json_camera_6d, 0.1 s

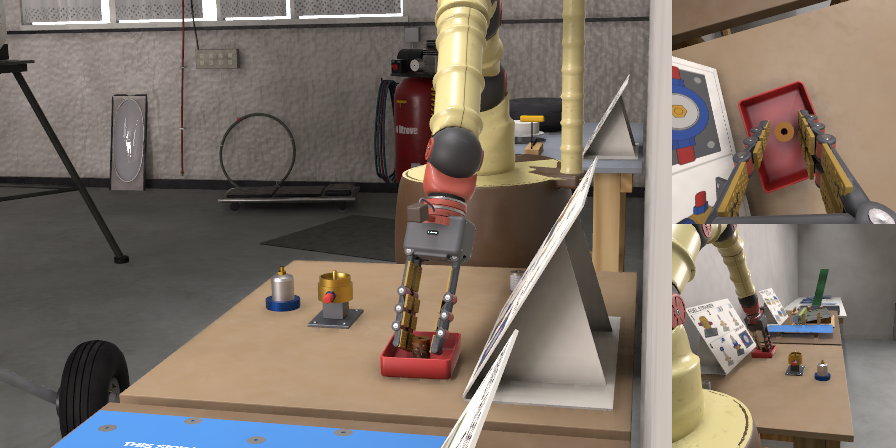R 123 164 1614, -19 96 -19, -86 -8 50, 40. Camera 527, -3 -98 -20
{"arm": {"position": [0.123, 0.164, 1.614], "rotation": [-0.465, -0.259, -0.847, -0.864, -0.075, 0.497], "gripper": 0.040}}

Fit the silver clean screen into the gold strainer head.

{"arm": {"position": [0.123, 0.158, 1.613], "rotation": [-0.465, -0.260, -0.846, -0.864, -0.075, 0.498], "gripper": 0.040}}
